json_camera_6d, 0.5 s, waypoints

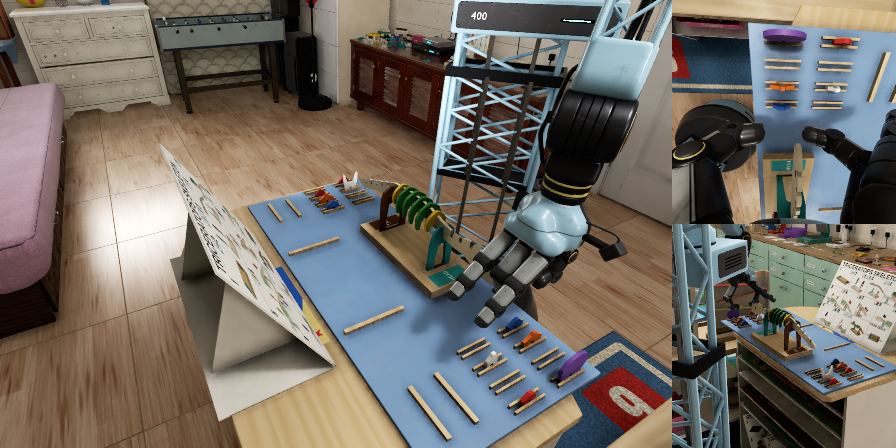R 308 108 665, -5 84 53, -89 21 -42, 44, tips 0 -35 158, 30 125 157, 0 32 160, -30 125 156. Base. Camera 1348, -1 -83 -56
{"arm": {"position": [0.308, 0.108, 0.665], "rotation": [0.462, 0.496, -0.735, -0.885, 0.207, -0.416], "gripper": 0.044, "thumb": [0.000, -0.035, 0.158], "index": [0.030, 0.125, 0.157], "middle": [0.000, 0.032, 0.160], "ring": [-0.030, 0.125, 0.156]}, "base": [0.000, 0.000, 0.000]}

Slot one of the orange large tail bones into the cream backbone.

{"arm": {"position": [0.327, 0.156, 0.658], "rotation": [0.465, 0.494, -0.734, -0.883, 0.194, -0.428], "gripper": 0.044, "thumb": [0.000, -0.034, 0.158], "index": [0.030, 0.125, 0.157], "middle": [0.000, 0.033, 0.161], "ring": [-0.030, 0.125, 0.157]}, "base": [0.000, 0.000, 0.000]}
